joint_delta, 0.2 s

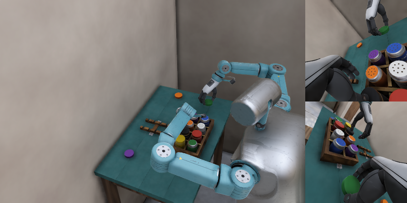R joints 112 76 -88 107 113 -65 -31, 501 -307 932, 1 1 -100, 50 86 1, 44, tips 15 17 124, 21 77 126, 4 76 125. L joints 115 21 -90 107 69 -62 51, 522 -45 954, 6 -6 -100, -74 67 -9, 51, tips 14 -14 124, 22 -80 125, 4 -80 125. Torso joints 177. Base. Camera -55 914 2004, 49 -61 -62, -82 -57 -8

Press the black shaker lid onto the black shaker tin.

R527465523553477491608485t501512498i500491499m500496499 L500506503510489501508499t502500501i500500500m500500500 B500500500
